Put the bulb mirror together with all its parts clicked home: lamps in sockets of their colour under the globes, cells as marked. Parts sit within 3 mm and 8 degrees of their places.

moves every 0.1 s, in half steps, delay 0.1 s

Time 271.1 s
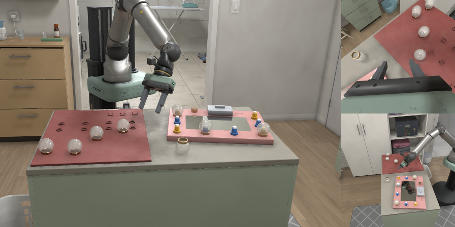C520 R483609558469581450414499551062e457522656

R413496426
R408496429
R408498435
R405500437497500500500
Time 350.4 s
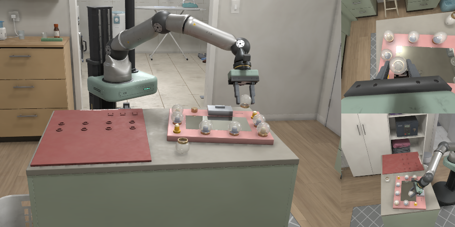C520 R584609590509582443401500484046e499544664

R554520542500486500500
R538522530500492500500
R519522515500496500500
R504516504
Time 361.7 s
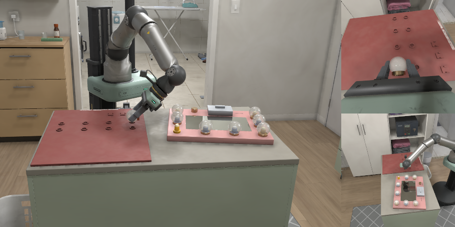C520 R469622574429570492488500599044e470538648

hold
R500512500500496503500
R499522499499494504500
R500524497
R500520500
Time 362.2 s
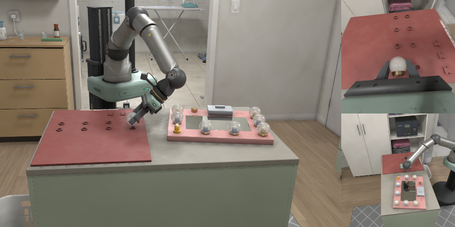C520 R469625574428569490486500599044e471539647

R500516500
R500510500
hold
R500504500
hold
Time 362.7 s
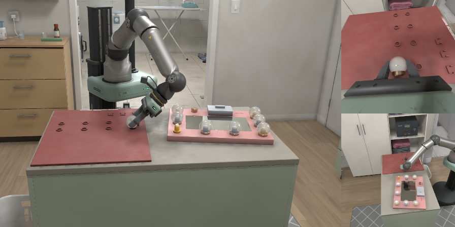C520 R469627574428569490486500599044e471541647

hold
R500500500
hold
hold
hold
R500500500500500500513
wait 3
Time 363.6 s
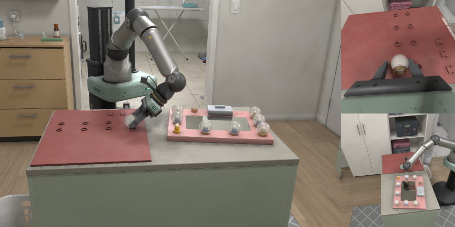C520 R469627574428569490486500599057e471540647

R500494500
R500482500
R499466501503500497500
R495452506508502488500
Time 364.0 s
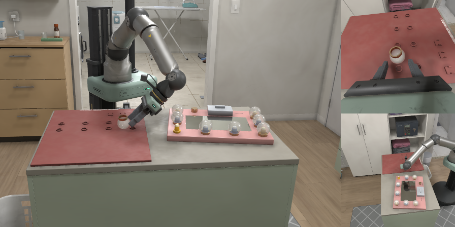C520 R469623574429569490486500599057e470538648

R491448510515506475503
R488460516521508457500
R492476520524508441500
R501484520524508435500
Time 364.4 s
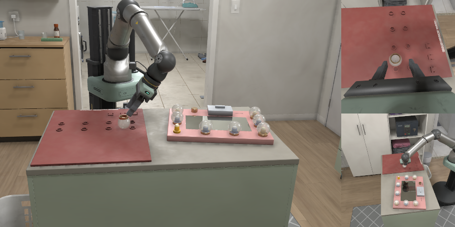C520 R467614578453588504489489599060e456529650

R511488515520508431500
R516492509514506429500
R519494503508506429503
R522498493504506428500
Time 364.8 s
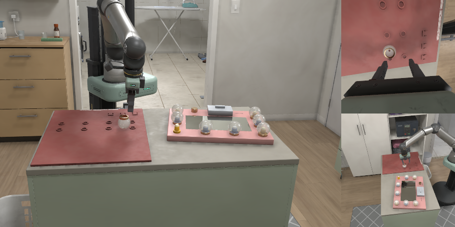C520 R469612580497599515486484598061e441526650

R519498488498508431500
R512500484494508435500e400524500
R509500481492506444500e407532498
R502506483491506456500
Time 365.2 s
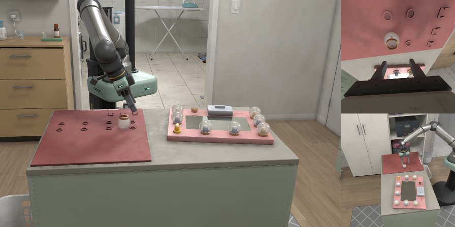C520 R473612577549586512486495599063e416530650

R501512487493506469500
R501516493
R500516497
hold
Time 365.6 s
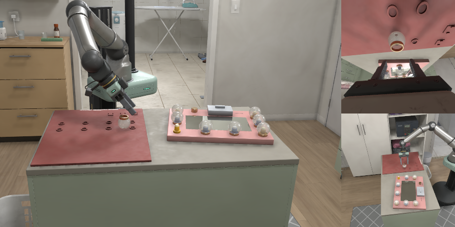C520 R473615575561579508488500599063e409534649

R499504501
hold
hold
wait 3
R490506499500500494500
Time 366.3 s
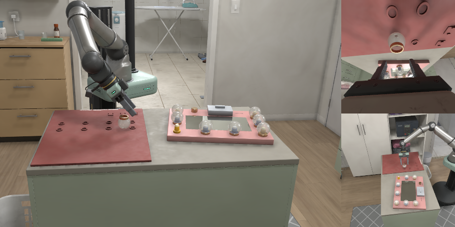C520 R473615575561579508488500599063e409534649

R479514499501498487500
R466528499502498483500
R464540497502500483500
R476546497
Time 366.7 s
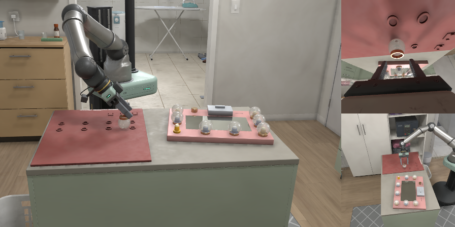C520 R468620575568573509487500599063e401542648

R491542498501500496500
R500530500
R497520500
R500508500
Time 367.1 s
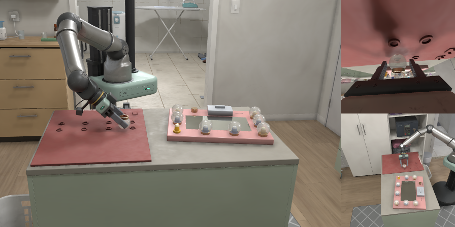C520 R466628574570570510487500599063e399547646

hold
hold
R500500500500500500487
hold
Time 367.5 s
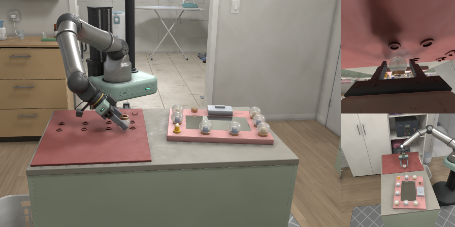C520 R466628574570571509487500599063e399547646

hold
hold
R500500500500500500483
hold
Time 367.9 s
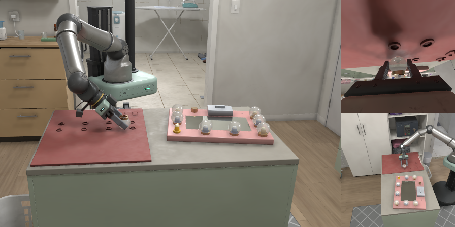C520 R466628574570571509487500599046e399547646

hold
hold
R500486500
R502472504500500503500
R515464519505498513500
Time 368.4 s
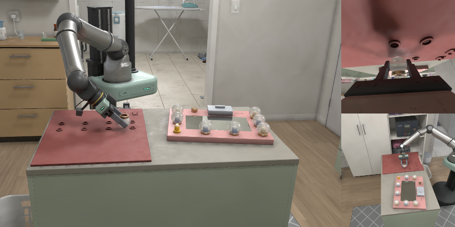C520 R466625575570571509487500599046e400545647

R530464538512494525500
R544470559517490540500
R546478575519488553500
R539484579515488560500
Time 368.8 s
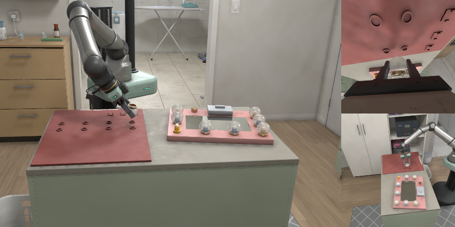C520 R474619587546586522483484597046e416530650

R529488578511488565500
R517492573504490566500
R511494565497490565500
R505498556490490564500
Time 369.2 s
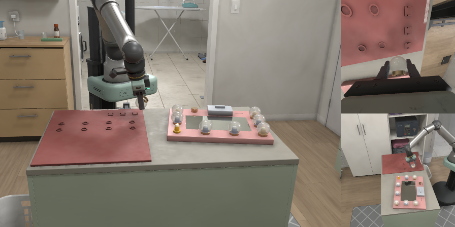C520 R479617603499596527487473595046e439519656

R504502549484490564500
R503504541479490562500
R504506534473490556500
R505510527471490549500
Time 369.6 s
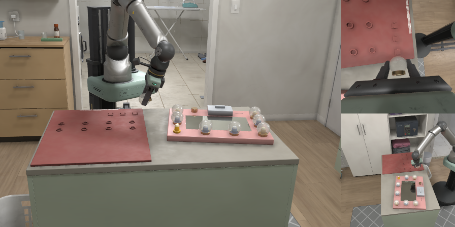C520 R480618612455589510490484598046e458515664

R506514520471490541500
R506520514476492529500
R506524511484494520500e535516497
R504524504492496512500
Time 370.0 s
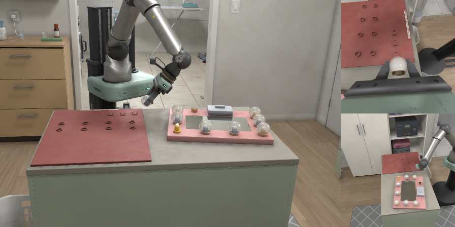C520 R481622616435575492487499599046e469517666

R501518501
R500510500
hold
hold
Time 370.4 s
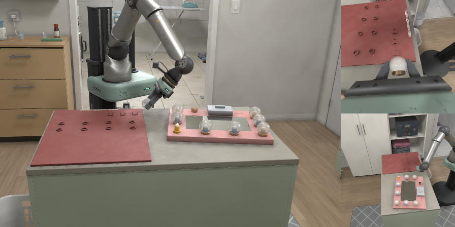C520 R481624616434574491486500599046e471519665

hold
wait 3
R500512500
R500526500
R500528500
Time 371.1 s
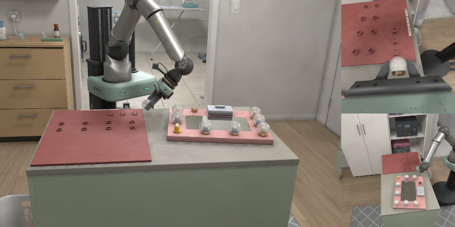C520 R481627616434574491486500599046e471520664

R500522500
R500512500
R500506500
R500504500
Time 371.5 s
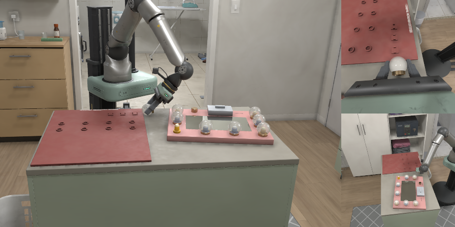C520 R481630616434574491486500599046e472522662

R500504500
hold
hold
R499502501500500500516
hold
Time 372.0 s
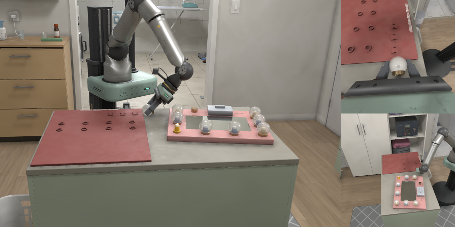C520 R481630616434574491486500599052e473522662

hold
hold
R501500499500500494500
R503500500501500487500
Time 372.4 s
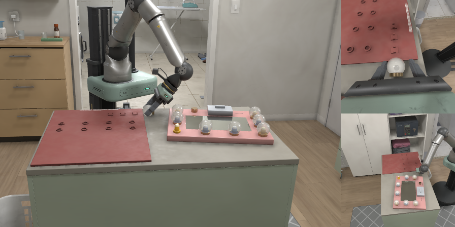C520 R481631616435575491486500599062e472521662

R501500501503500479500
R503500500504500466500
R503500500505500456500
R504500501509500451500
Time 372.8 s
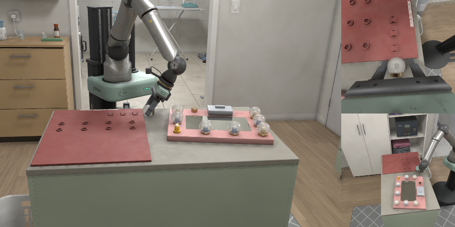C520 R482631616455589493486501599062e462515665

R504500501509500451500
R506500500508500450500
R507500501506500449500
R504500501508500450500
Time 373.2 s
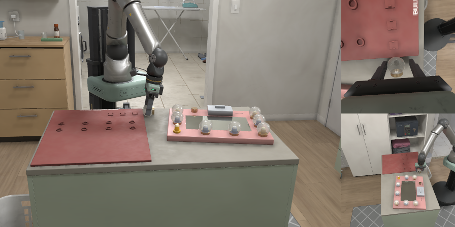C520 R483631616491600499486500599062e445510666

R504500501508500450500
R506502500508500450500e392520485
R504500501508500450500
R504500501508500447500
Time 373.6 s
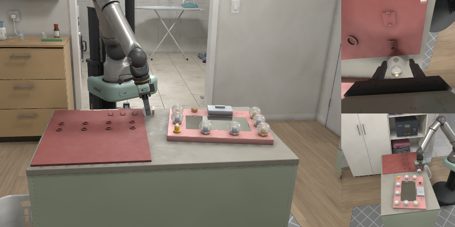C520 R484631616528596504486500599062e423514664

R506500500508500450500
R504498498508500456500
R504498501505500462500
R501498501503500470500
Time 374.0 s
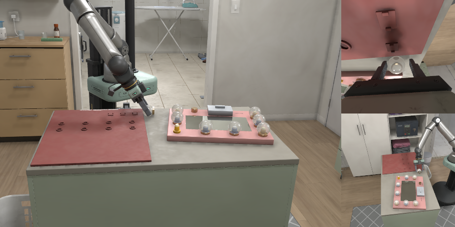C520 R485631616558581508486500599062e399527660

R503498500503500479500
R503500500502500486500
R501500501502500491500
hold
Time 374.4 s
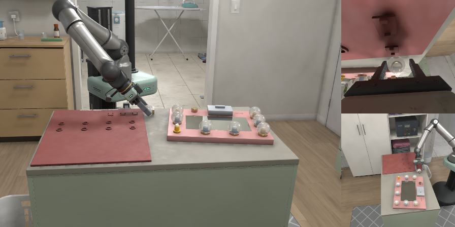C520 R485630616567574510486500599062e391534659

R500502500
hold
hold
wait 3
R501500499500500500497
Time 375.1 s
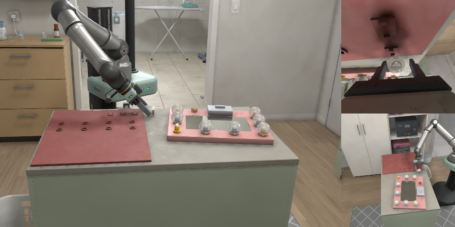C520 R485631616567574510486500599062e391535659

R501500496500500500493
R503500494
R503500494
hold
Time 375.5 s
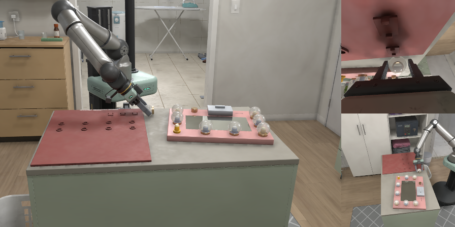C520 R486631615567574510486500599055e391535658

hold
R500500500500500500495
hold
R500500500500500500483
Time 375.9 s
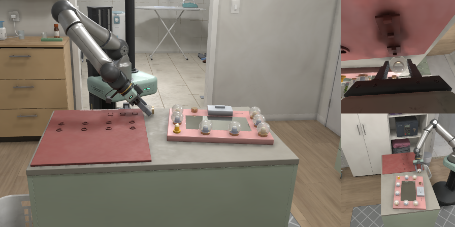C520 R486631615567574510486500599050e391535658

hold
hold
hold
R500484500
R501464499499500501500
